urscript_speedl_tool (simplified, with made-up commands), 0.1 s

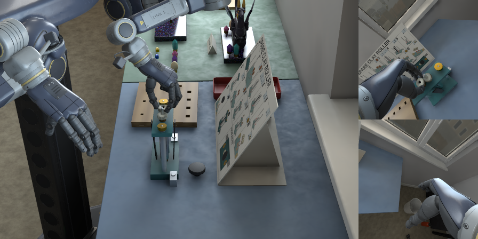R -238 714 992, 0 100 0, 90 0 -44, 96, tips 15 -12 123, 21 106 124, 4 106 125, -13 107 122, -28 104 102. L -71 907 1403, -1 100 -2, -97 0 26, 19, tips 14 -28 124, 25 -62 126, 6 -63 125, -10 -43 56, -22 -42 51. Base. Camera 1100, -2 56 83, 100 3 0

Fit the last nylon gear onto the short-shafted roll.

right: speedl(in_tool([0.000, 0.000, 0.000, 0.00, 0.00, 0.00]), a=5)
right: rq_move(0)
right: set_thumb([0.000, 0.000, 0.000])
right: set_index([0.000, 0.000, 0.000])
right: set_middle([0.000, 0.000, 0.000])
right: set_ring([0.000, 0.000, 0.000])
right: set_little([0.000, 0.000, 0.000])
left: speedl(in_tool([-0.003, 0.003, 0.021, 0.00, 0.00, 0.00]), a=5)
left: rq_move(243)
left: set_thumb([0.000, 0.000, 0.000])
left: set_index([0.000, 0.000, 0.000])
left: set_middle([0.000, 0.000, 0.000])
left: set_ring([0.000, 0.000, 0.000])
left: set_little([0.000, 0.000, 0.000])
set_base([0.000, 0.000, 0.00])
